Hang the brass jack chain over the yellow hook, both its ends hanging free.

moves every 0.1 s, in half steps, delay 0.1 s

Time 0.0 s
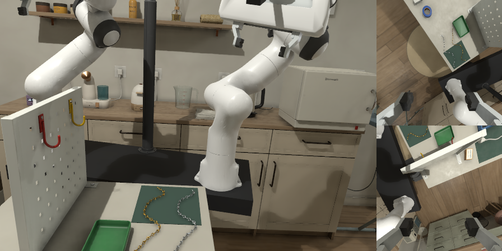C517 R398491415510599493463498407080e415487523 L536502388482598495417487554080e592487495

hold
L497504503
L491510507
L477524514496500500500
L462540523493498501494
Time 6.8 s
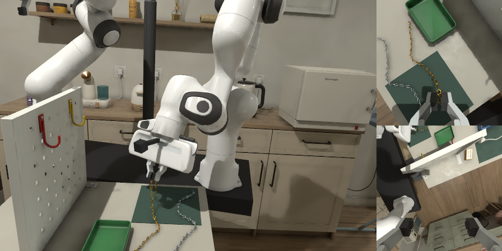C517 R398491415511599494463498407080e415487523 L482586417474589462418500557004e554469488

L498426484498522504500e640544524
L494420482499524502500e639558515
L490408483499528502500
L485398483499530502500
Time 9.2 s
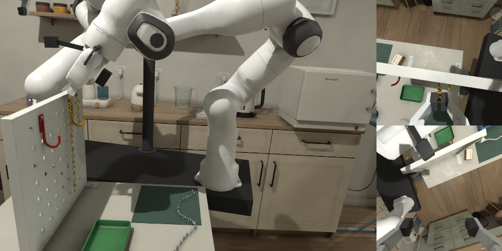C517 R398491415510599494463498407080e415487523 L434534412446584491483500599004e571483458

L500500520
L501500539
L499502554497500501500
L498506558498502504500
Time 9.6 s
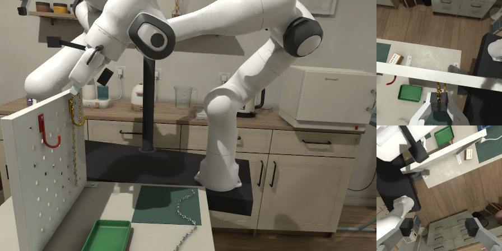C517 R398491415510599494463498407080e415487523 L434534418446584491483500598004e573482460

L502516562500502506500
L509528562501500509500
L519544558500500511500
L528558548498502510500
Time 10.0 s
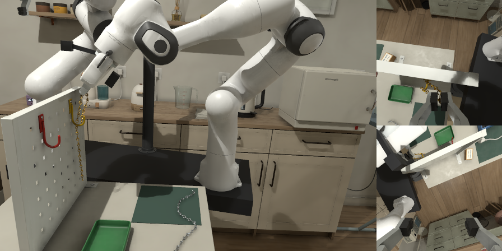C517 R398491415510599494463498407080e415487523 L435538432442581490483500598004e577483465

L534570532498502510500
L536576513501500509500
L530580491501500507500
L520578474
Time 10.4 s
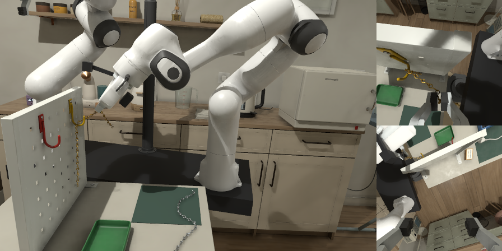C517 R398491416510599494463498407080e415487523 L442554437436576489483500599004e576481469

L508564464
L504548460
L501530466
L501518477
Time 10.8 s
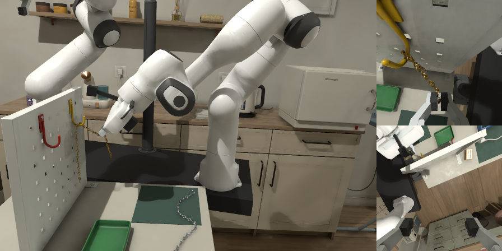C517 R398491415510599493463498407080e415487523 L444567430435576490484499599004e567478464

L501508487
hold
hold
hold
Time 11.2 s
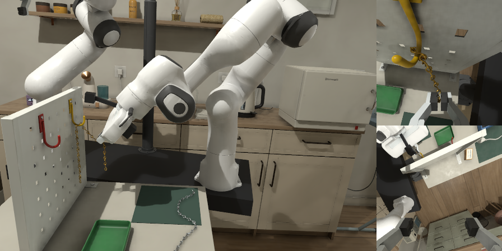C517 R398491415510599493463498407080e415487523 L444568427435576489483500599004e566478463

L500500500500500500523
hold
hold
hold
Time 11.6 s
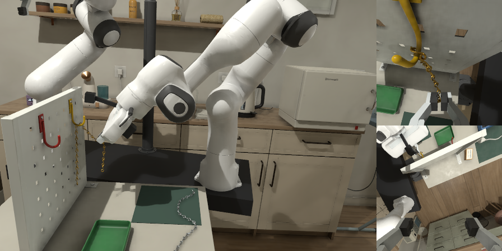C517 R398491415510599494463498407080e415487523 L444568427435576489483500599021e566478463

L502500501500500500540
L517496501500500500540
L536490502500500500532
L560474501
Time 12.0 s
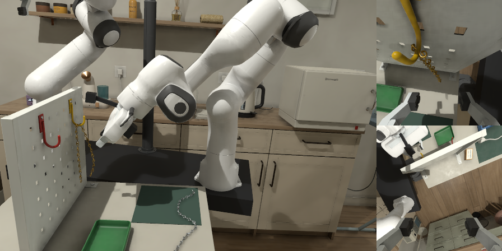C517 R398491415511599494463498407080e415487523 L447568428435576489483500599068e572480465

L573458502501500498500
L575440501501500492500
L566428502503500488500
L554424501503500488500
